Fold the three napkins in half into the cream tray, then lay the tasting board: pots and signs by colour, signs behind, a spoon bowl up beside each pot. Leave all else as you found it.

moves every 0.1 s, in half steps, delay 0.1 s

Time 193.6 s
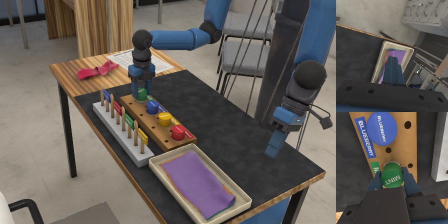C534 R483686553500600500416500446047e550632597 L577655433470591473432459439000e623633517

R500510500
R500508500
R500506500
hold
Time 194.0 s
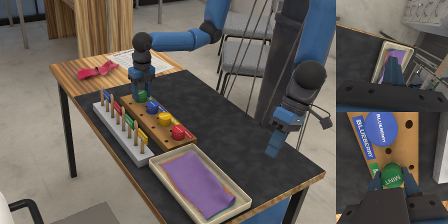C534 R483688553500600500416500446047e551632597 L577655433470591473432459439000e623633517

R500498500
hold
hold
hold
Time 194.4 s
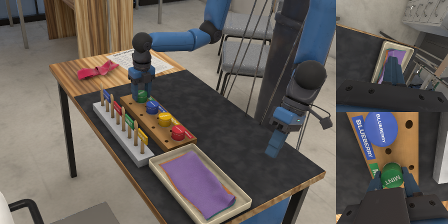C534 R483688553500600500416500446047e550632597 L577655433470591473432459439000e623633517

hold
hold
R500500500500500500514
hold
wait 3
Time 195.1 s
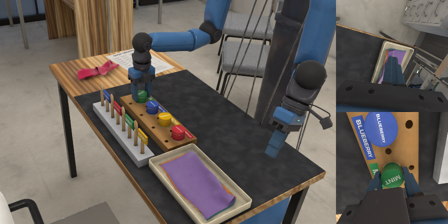C534 R483688553500600500416500446056e550632597 L577655433470591473432459439000e623633517

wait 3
R500498500
R500494500
R500488500
R501484502
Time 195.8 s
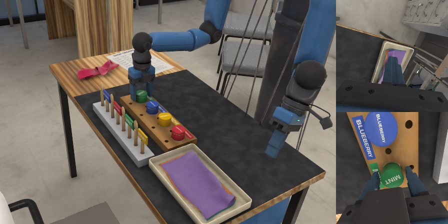C534 R483688553500600500416500446061e550632597 L577655433470591473432459439000e623633517

R500478500500502500500
R500472500502502499495
R498468497
R494466492
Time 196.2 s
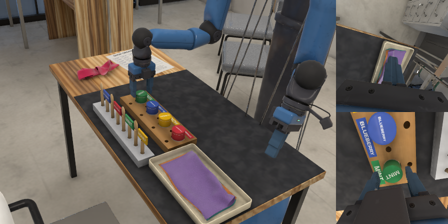C534 R483683553500600500415500447061e550632597 L577655433470591473432459439000e623633517

R485464481
R475462472500500500495
R467466468
R459472468500500500495
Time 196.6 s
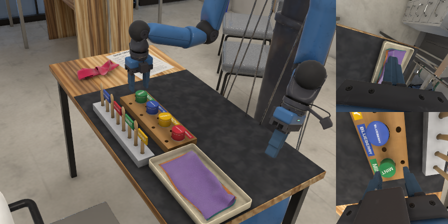C534 R480675550500600500415500447050e545631593 L578655433470591473432459439000e623633517

R451474467
R446476464500500500495
R446482464
R448488467500500500495
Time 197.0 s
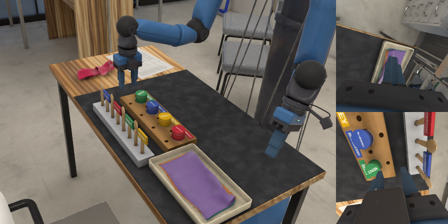C534 R469669542500600500415500447040e534627586 L577655433470591473432459439000e623633517

R455494472
R460498476498500501495
R465500479
R471502482498500501496
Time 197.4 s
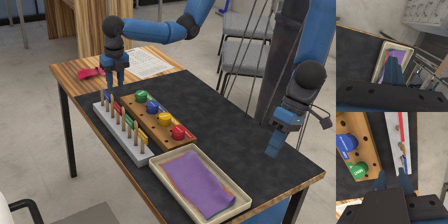C534 R459668535500600500415500447030e524621579 L577655433470591473432459439000e623633517

R476502486
R484502490
R491502495
R495500497
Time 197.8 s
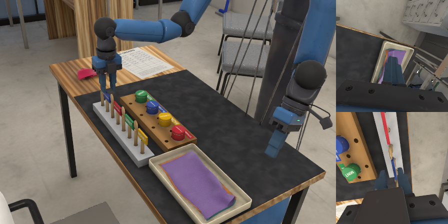C534 R454669532500600500415500447026e520618576 L577655433470591473432459439000e623633517

hold
R500500500
R500500500
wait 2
R500502500
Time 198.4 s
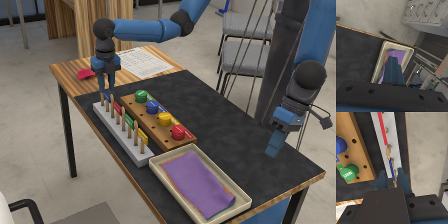C534 R453669532500600500415500447026e519618576 L577655433470591473432459439000e623633517

R500504500
R500508500
R500512500
R501516502502498499500
